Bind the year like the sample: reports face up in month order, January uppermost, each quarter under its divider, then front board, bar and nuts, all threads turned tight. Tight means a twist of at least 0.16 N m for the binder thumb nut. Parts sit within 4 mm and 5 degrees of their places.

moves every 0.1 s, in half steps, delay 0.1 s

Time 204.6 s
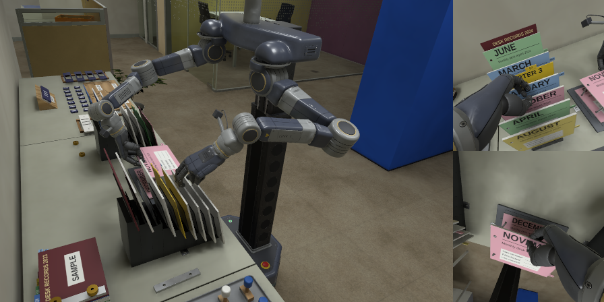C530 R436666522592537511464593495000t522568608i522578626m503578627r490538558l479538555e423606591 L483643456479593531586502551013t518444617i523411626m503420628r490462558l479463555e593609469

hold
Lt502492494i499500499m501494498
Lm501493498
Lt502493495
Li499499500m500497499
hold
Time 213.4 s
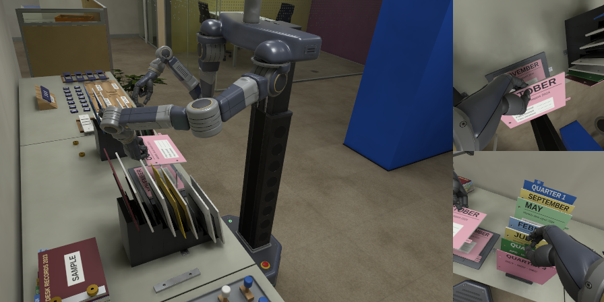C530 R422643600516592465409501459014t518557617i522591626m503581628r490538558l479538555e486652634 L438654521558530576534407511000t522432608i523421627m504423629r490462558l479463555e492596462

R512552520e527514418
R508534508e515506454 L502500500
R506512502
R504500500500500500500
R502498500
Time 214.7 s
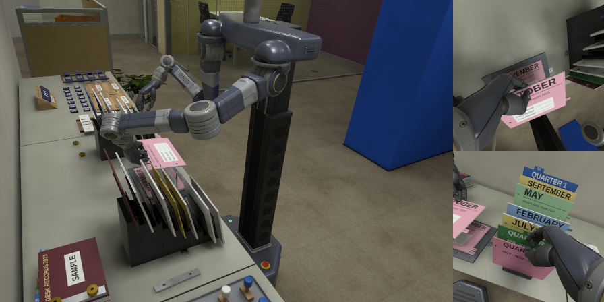C530 R424653604515592465409499458014t518557617i522591626m503581628r490538558l479538555e493656616 L437657521558529576534406510000t522432608i523421627m504423629r490462558l479463555e491598464

hold
L504506498
L504512496
L502516496
L502516498
L502514498
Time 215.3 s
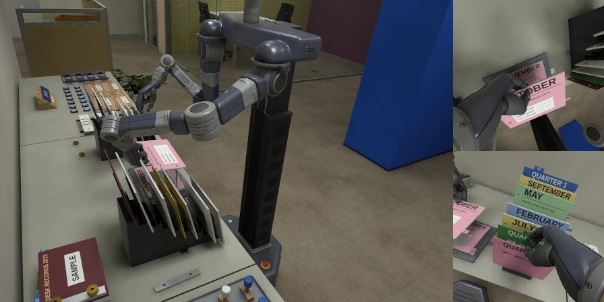C530 R424653604515592465409499458014t518557617i522591626m503581628r490538558l479538555e493656616 L437660520558529576534406510000t522432608i523421627m504423629r490462558l479463555e491600465

L502512500
L502512500
L502514500
L502514500
L504512500
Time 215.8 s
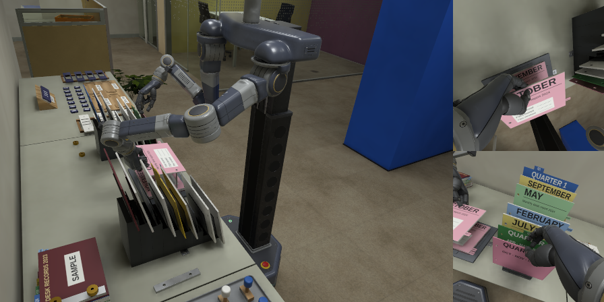C530 R424653604515592465409499458014t518557617i522591626m503581628r490538558l479538555e493656616 L437664520558529576533406510000t522432608i523421627m504423629r490462558l479463555e490602466

L504506500
L502502500
hold
hold
Rt502508494i499500499m501504498
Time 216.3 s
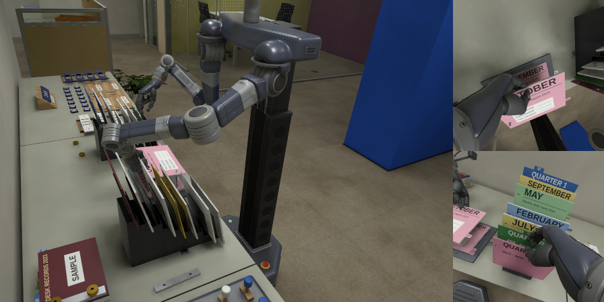C530 R424653604515592465409499458014t518557617i522591626m503581628r490538558l479538555e493656616 L437666520558529576534406510000t522432608i523421627m504423629r490462558l479463555e490603466

Ri499498499m501505498
hold
Rm500503499
hold
hold
hold
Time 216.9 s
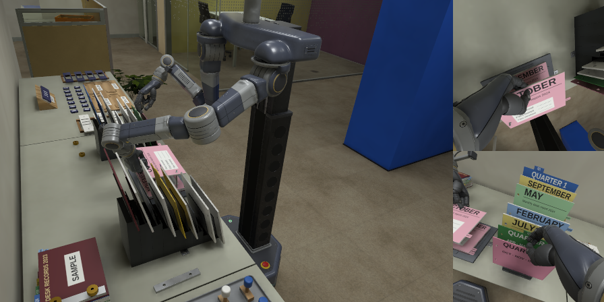C530 R424653604515592465409499458008t520564612i521589625m504587625r490538558l479538555e493656616 L437666520558529576534406510000t522432608i523421627m504423629r490462558l479463555e490603466

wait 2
R506514500 L502514500
R510530500502502500500 L502532500
R508532500 L504542500
R508528502 L502544500
R508526504 L502540500e490514518
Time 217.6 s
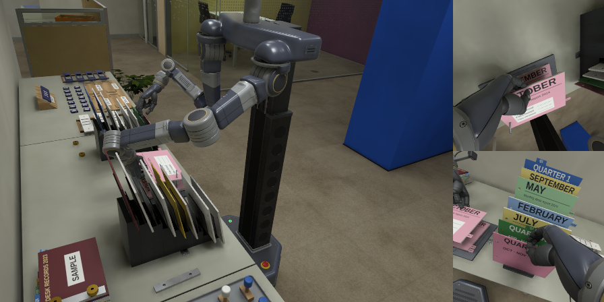C530 R425659604515593465409499459008t520564612i521589625m504587625r490538558l479538555e496656609 L437673520558529576533406510000t522432608i523421627m504423629r490462558l479463555e490606468

R508524504 L502532500
R506522502 L502516502
R504520500e512496488
R502512500e510498498 L502498500
hold
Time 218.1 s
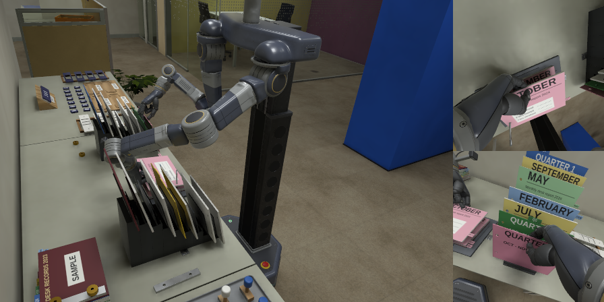C530 R426665604515593465409499459008t520564612i521589625m504587625r490538558l479538555e498656602 L437679520558529576533406510000t522432608i523421627m504423629r490462558l479463555e488609471

hold
Rm500501501
hold
Rm500502501
Rm500502500 Lt496513509i500487500m500488500
Rm500502499 Lt494521513i501481499m500485500
Rm500501498 Lt492528515i500481498m500484500
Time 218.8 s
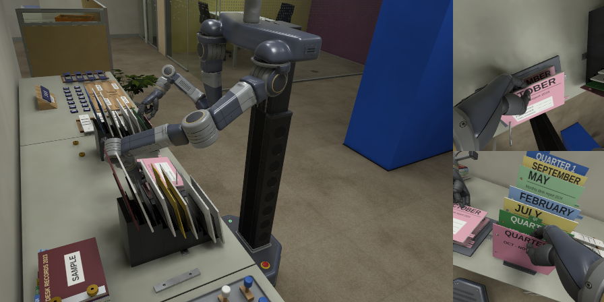C530 R426665604514593466409499459008t520564612i521589625m504587626r490538558l479538555e499656602 L437679520558529576533406510004t521436612i523415627m504418629r490462558l479463555e488609471

Lt498507504i501484496m500494499
Lt502492496i500497499m500503500
Rm500502500 Lt504486493i500509501m500507500
Rm500502501 Lt503491495i500519502
Rm500503502
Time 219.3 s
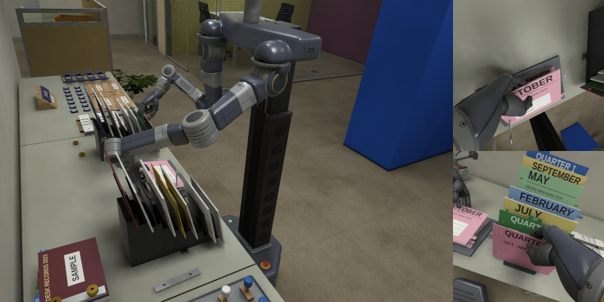C530 R426665604515593466409499459008t520564612i521589625m504587624r490538558l479538555e499656602 L437679520558529576533406510019t519443616i523405625m504413629r490462558l479463555e488609471

Rm499503503 Lt501498499i500510501m500504500
Li500506500
R502500500
Rm500501499
Rm500499497
